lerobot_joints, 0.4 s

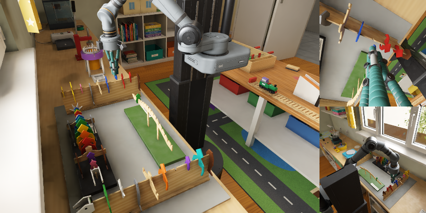R joints 84 47 38 97 -14 52 -33, -182 -454 205, 0 0 -100, -93 37 0, 9. Torso joints 797. Base. Camera 898 -714 710, -74 37 -56, 44 90 0
{"j1.pos": 84.2, "j2.pos": 46.7, "j3.pos": 37.6, "j4.pos": 97.4, "j5.pos": -13.8, "j6.pos": 52.1, "j7.pos": -33.0, "grip.pos": 7, "t1.pos": 796.7, "forward.pos": 0.0, "left.pos": 0.0, "turn_left.pos": 0.0}

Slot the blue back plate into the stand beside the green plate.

{"j1.pos": 82.0, "j2.pos": 44.6, "j3.pos": 30.8, "j4.pos": 111.8, "j5.pos": -11.4, "j6.pos": 43.5, "j7.pos": -55.4, "grip.pos": 0, "t1.pos": 796.9, "forward.pos": 0.0, "left.pos": 0.0, "turn_left.pos": 0.0}
